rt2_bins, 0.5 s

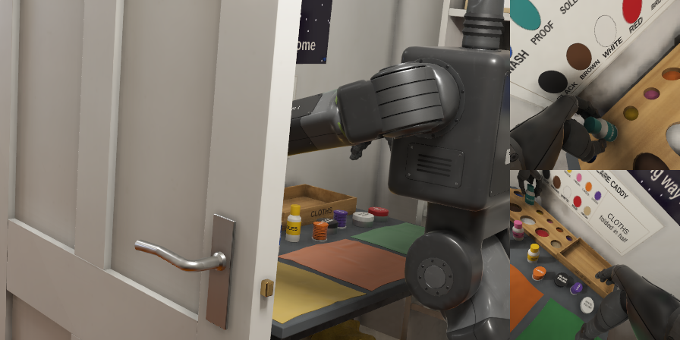R 373 -410 188, 0 0 -100, 100 0 0, 96, tips 15 -12 123, 21 106 124, 4 106 125, -13 107 122, -28 104 102. L 690 32 75, -4 -2 -100, -96 27 3, 28, tips 16 -22 124, 24 -68 126, 5 -62 125, -10 -43 56, -22 -42 51. Base. Camera -520 1343 537, 57 -80 -20, -80 -59 8

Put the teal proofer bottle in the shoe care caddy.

0 128 128 128 128 128 128 0 128 128 128 128 128 128 128 128 128 128 128 128 128 128 128 128 128 128 128 128 128 129 128 137 128 128 119 128 128 115 128 128 128 131 128 130 130 128 128 128
